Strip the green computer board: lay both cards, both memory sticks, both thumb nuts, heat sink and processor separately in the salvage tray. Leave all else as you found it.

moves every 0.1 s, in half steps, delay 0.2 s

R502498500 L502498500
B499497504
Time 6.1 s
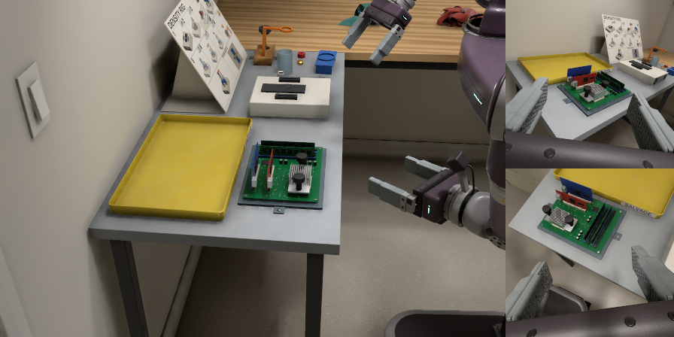C534 R560642578440574469452497588094e608532586 L560656477435507575576502565094e583589411

B498489515
B496478529
B494467543
B493457555
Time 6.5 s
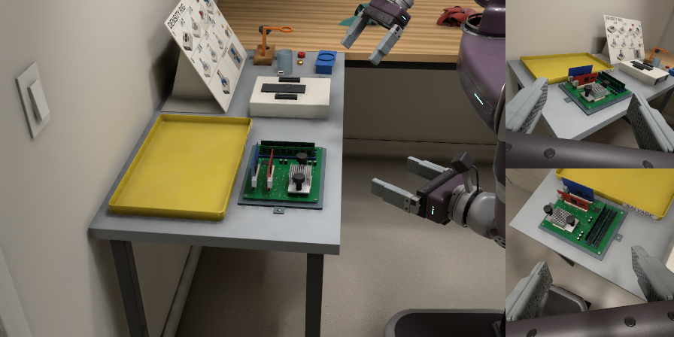C534 R558641578441574467448497585094e606532589 L562656477432507573573501568094e588589413

R502500509 B492450565
B491445573
B491443575
B492442576
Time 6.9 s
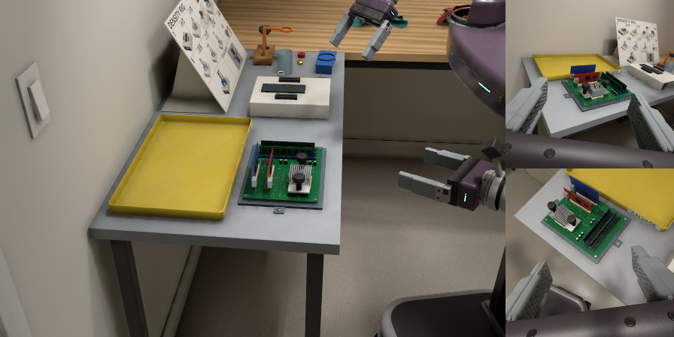C534 R552642584449573455431497573094e597532601 L577656485418507557557502582094e612589425

L498500501 B492445572
B492450566
B493457556
B494466545
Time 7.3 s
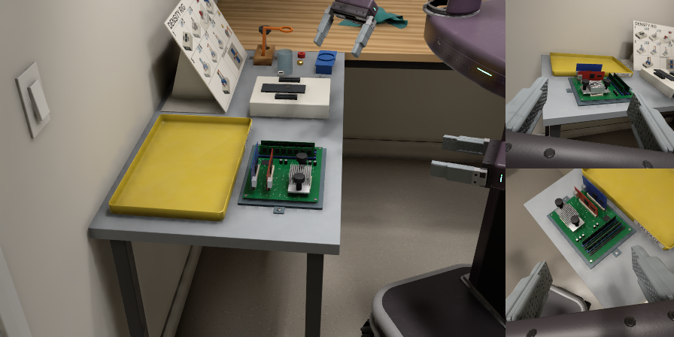C534 R544642586459573446418497557094e585532613 L588656495408507539539502592094e636589443

B496477530
B498488516
hold
hold
